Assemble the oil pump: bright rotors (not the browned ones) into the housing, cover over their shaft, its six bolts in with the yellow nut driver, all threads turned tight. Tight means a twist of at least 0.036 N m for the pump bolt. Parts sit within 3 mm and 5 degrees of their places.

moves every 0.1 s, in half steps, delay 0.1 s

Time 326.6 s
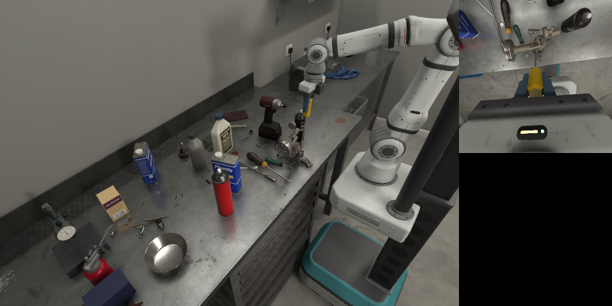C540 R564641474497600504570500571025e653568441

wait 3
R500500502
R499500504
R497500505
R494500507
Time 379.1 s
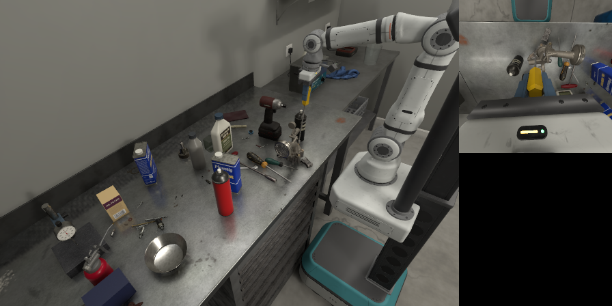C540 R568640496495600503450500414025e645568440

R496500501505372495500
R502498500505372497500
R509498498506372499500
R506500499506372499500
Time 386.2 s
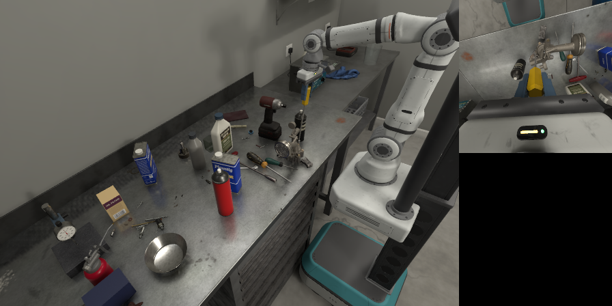C540 R567640497495600502440499420025e645567441

R502500500507372497500
R496498501505372495500
R496498501505372495500
R500500502505372497500
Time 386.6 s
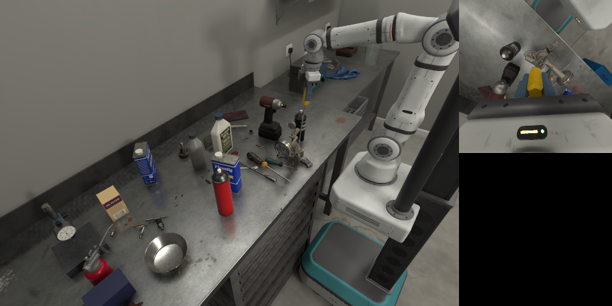C540 R568640497496600502514503401025e645567441

R507500497506372499500
R507498497506372499500
R502498498507372497500
R494500501505372495500
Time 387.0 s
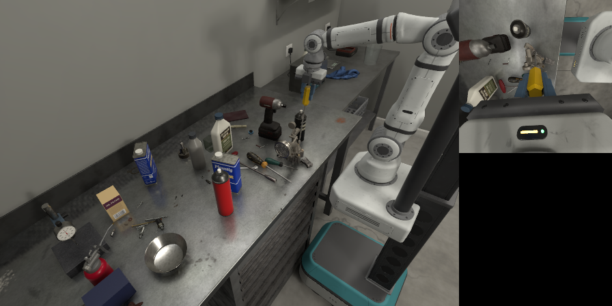C540 R568640496495600503591505458025e645568440

R496502501505380497500
R498500502502422498500
R502500498502468500500
hold
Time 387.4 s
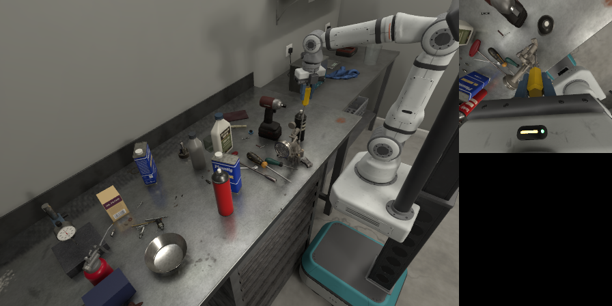C540 R567640497496600502597504523025e644567441

hold
R500498500500500500500
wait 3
R500500500
R498502500
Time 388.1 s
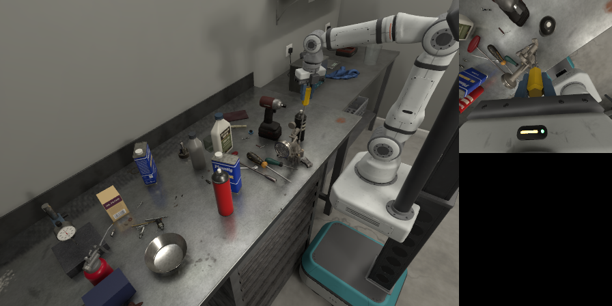C540 R567640496496600503597504525025e645567440

R498504500
hold
R498500502
R496500501
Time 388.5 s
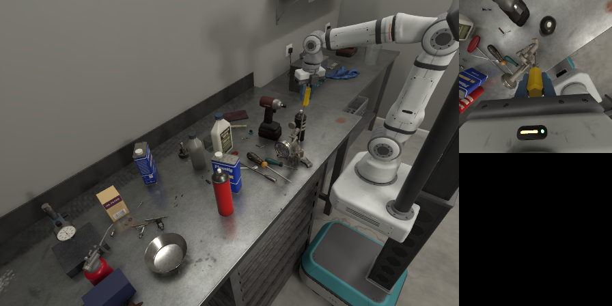C540 R567641496496600503597504525025e645567441

R494502501
R494502501
R498504500
R502506500
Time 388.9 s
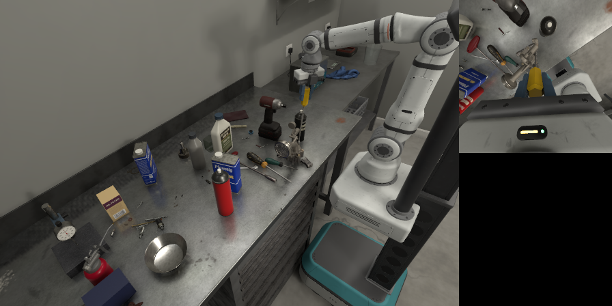C540 R566641497497600503597503525025e644567442

hold
hold
hold
R498502500
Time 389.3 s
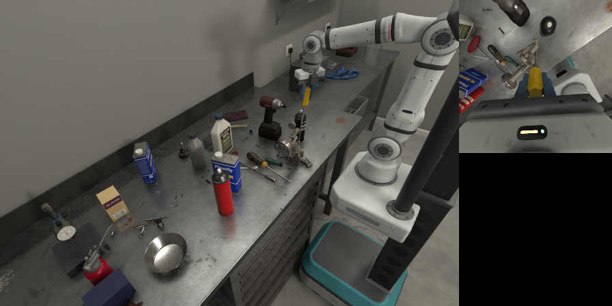C540 R567641497496600503597503525025e644567441

R500498500
R504496499
R508496500
R506498499
R500500500
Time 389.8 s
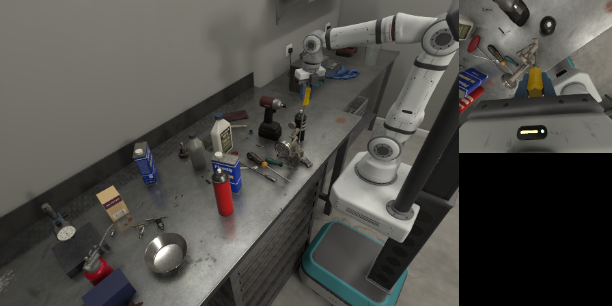C540 R567640496496600503597504525025e645568440

hold
hold
hold
hold
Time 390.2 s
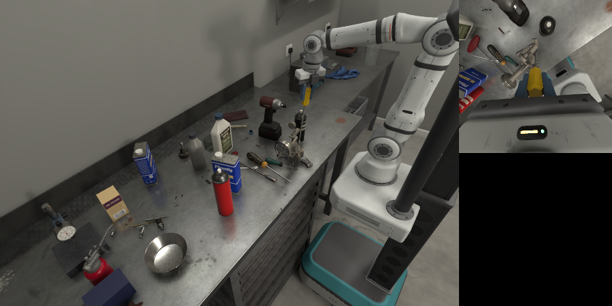C540 R567641496496600503597504525025e645567441

hold
R498500500
R498502500
R496502501
R496502501
R493502503
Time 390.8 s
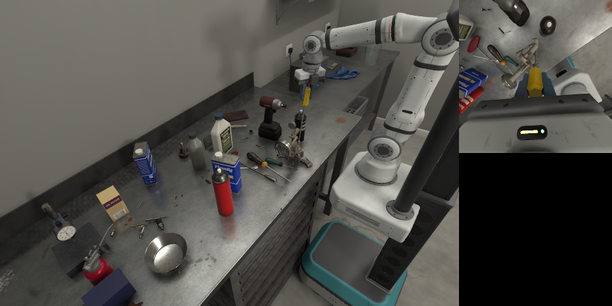C540 R567641496496600503597503525025e644567441

R493502503
R496504501
R502506498
hold
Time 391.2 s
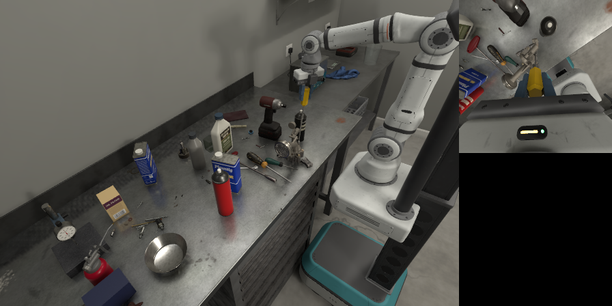C540 R566641497496600503597503525025e644567441

hold
hold
R498502500
R500496500
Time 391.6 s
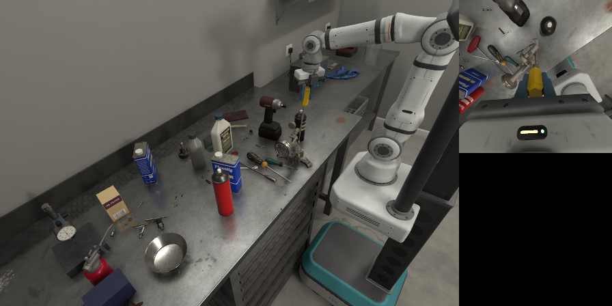C540 R567641497496600503597503525025e644567441

R504496501
R508496500
hold
R500500498
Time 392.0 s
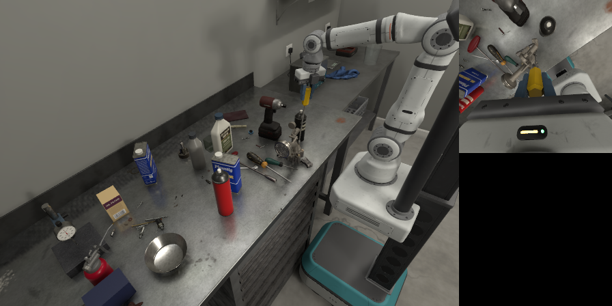C540 R568640496496600503597504525025e645568441

hold
hold
hold
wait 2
R498498500500510500500
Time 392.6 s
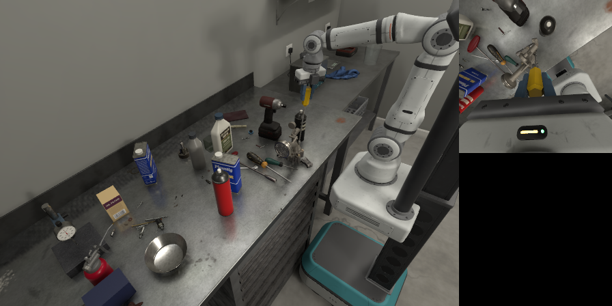C540 R567641496496600503597504525025e645567441

R499498504498520500500
R500498502498526500500
R503498503498526502500
R502500498500518502500
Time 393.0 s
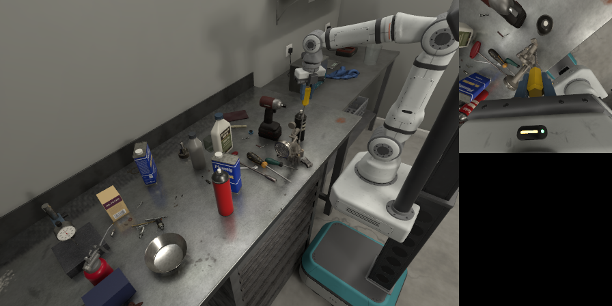C540 R567640497496600502599504514025e644567441

hold
R498502500
hold
hold
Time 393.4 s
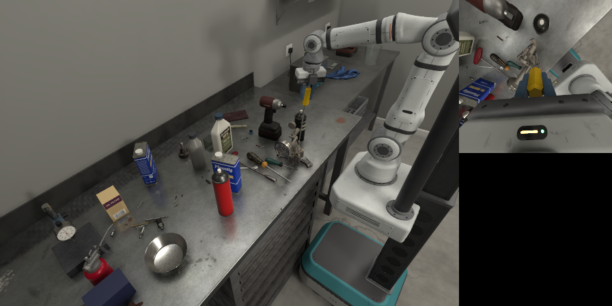C540 R567641497495600502600504506025e645567441

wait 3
R500500500
R498500502
R495500503
R493500503
R496502501
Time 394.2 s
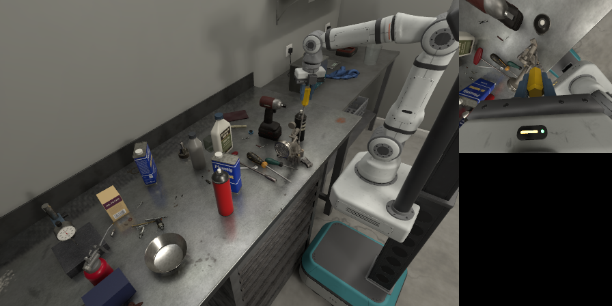C540 R567641497495600502600504506025e644567441

hold
R502504500
hold
hold
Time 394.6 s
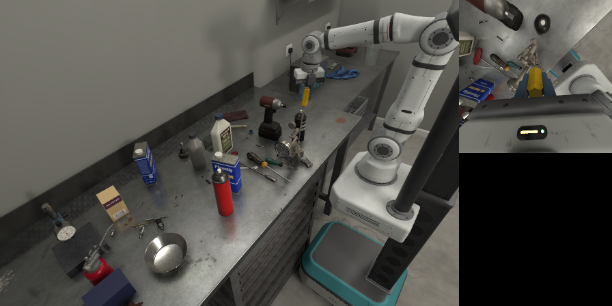C540 R567642497496600502600504506025e644567441

hold
R500500498500548502500
R502500498497596503500
R500498500495620503500
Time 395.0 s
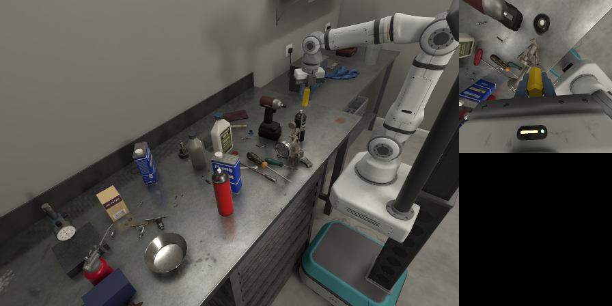C540 R567642497496600502600504496025e644567441

R498498500495622503500
R498498500495622503500
R498500500495624503500
R502500500495624505500
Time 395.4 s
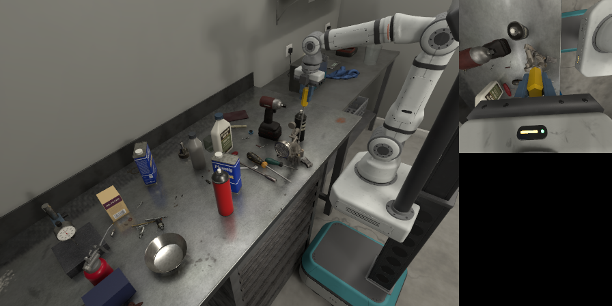C540 R567642497496600503555504417025e644567441

R500500500495624505500
R502498500495622505500
R496498501495622503500
R496498501495624503500
